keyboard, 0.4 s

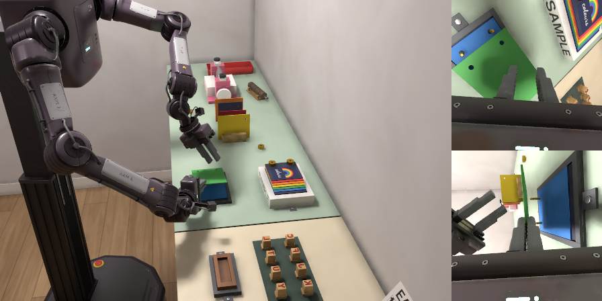R -89 835 1199, 31 20 93, 3 98 -22, 2. L -56 788 1281, 52 85 -10, 74 -50 -45, 28. Base. Camera 913, -1 51 86, 100 2 0

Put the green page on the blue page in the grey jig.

R> f3 w15 x2
